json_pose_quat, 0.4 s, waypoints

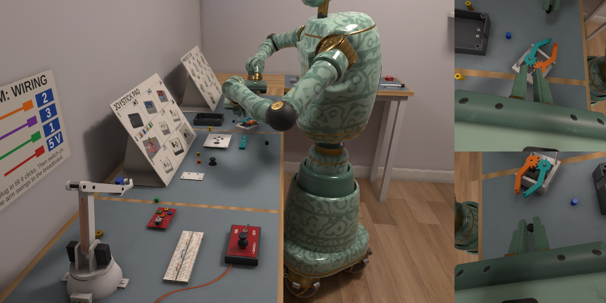R 334 -124 866, 2 65 -76, 100 -3 0, 11. L 394 43 886, -16 -69 -71, -98 22 0, 12. Base. Camera 416 1451 1372, 3 -90 -43, -100 -3 -1
{"right": {"position": [0.334, -0.124, 0.866], "rotation": [0.240, -0.673, -0.654, -0.249], "gripper": 0.011}, "left": {"position": [0.394, 0.043, 0.886], "rotation": [0.299, 0.576, -0.722, 0.239], "gripper": 0.012}, "base": [0.000, 0.000, 0.000]}

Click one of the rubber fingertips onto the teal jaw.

{"right": {"position": [0.339, -0.053, 0.886], "rotation": [0.253, -0.640, -0.684, -0.241], "gripper": 0.000}, "left": {"position": [0.395, 0.045, 0.885], "rotation": [0.296, 0.580, -0.719, 0.241]}}
